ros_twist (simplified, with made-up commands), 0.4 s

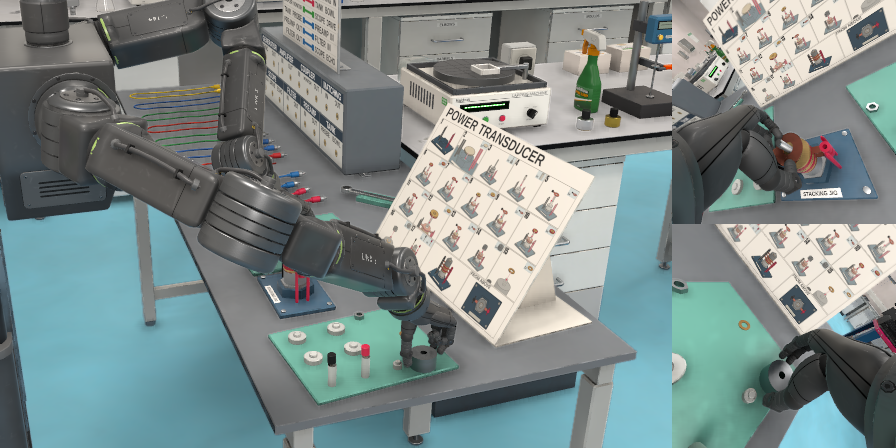R 537 -320 30, 0 0 -100, 94 35 0, 51, tips 12 8 105, 20 72 105, 5 72 105, -8 34 56, -18 33 50. L 422 -30 96, 2 -8 -100, -93 -38 1, 20, tips 13 -17 91, 14 -61 91, 6 -38 54, -9 -35 48, -18 -35 44. Base. Camera 9 -1325 753, 32 85 -41, 94 -35 2

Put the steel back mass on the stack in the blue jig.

right_twist: {linear: {x: 0.000, y: 0.000, z: 0.000}, angular: {x: 0.00, y: 0.00, z: 0.00}}
right_gripper: {position: 0.051}
right_thumb: {thumb_x: 0.000, thumb_y: 0.000, thumb_z: 0.000}
right_index: {index_x: 0.000, index_y: 0.000, index_z: 0.000}
right_middle: {middle_x: 0.000, middle_y: 0.000, middle_z: 0.000}
right_ring: {ring_x: 0.000, ring_y: 0.000, ring_z: 0.000}
right_little: {little_x: 0.000, little_y: 0.000, little_z: 0.000}
left_twist: {linear: {x: -0.001, y: 0.001, z: -0.012}, angular: {x: 0.00, y: 0.00, z: 0.00}}
left_gripper: {position: 0.005}
left_thumb: {thumb_x: 0.000, thumb_y: 0.000, thumb_z: 0.000}
left_index: {index_x: 0.000, index_y: 0.000, index_z: 0.000}
left_middle: {middle_x: 0.000, middle_y: 0.000, middle_z: 0.000}
left_ring: {ring_x: 0.000, ring_y: 0.000, ring_z: 0.000}
left_little: {little_x: 0.000, little_y: 0.000, little_z: 0.000}
cmd_vel: {linear: {x: 0.000, y: 0.000}, angular: {z: 0.000}}
